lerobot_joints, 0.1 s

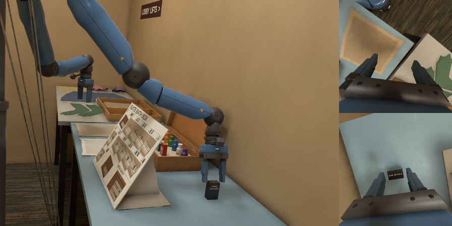R joints 38 34 40 -18 -71 -98, 470 -601 894, -12 -28 -95, -91 41 0, 58. L joints 28 18 85 0 -102 -28, 490 430 981, 0 0 -100, 0 100 0, 94. Torso joints 845. Base. Camera -420 -1286 1344, 67 72 -20, 74 -66 11
{"right_j1.pos": 37.7, "right_j2.pos": 33.8, "right_j3.pos": 40.4, "right_j4.pos": -18.4, "right_j5.pos": -70.8, "right_j6.pos": -97.6, "right_grip.pos": 62, "left_j1.pos": 27.6, "left_j2.pos": 17.5, "left_j3.pos": 84.6, "left_j4.pos": 0.0, "left_j5.pos": -102.2, "left_j6.pos": -27.6, "left_grip.pos": 100, "t1.pos": 845.0, "forward.pos": 0.0, "left.pos": 0.0, "turn_left.pos": 0.0}

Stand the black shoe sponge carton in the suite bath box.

{"right_j1.pos": 37.7, "right_j2.pos": 34.9, "right_j3.pos": 36.5, "right_j4.pos": -18.8, "right_j5.pos": -68.1, "right_j6.pos": -96.6, "right_grip.pos": 62, "left_j1.pos": 27.6, "left_j2.pos": 17.5, "left_j3.pos": 84.6, "left_j4.pos": 0.0, "left_j5.pos": -102.2, "left_j6.pos": -27.6, "left_grip.pos": 100, "t1.pos": 845.0, "forward.pos": 0.1, "left.pos": -0.2, "turn_left.pos": 0.0}
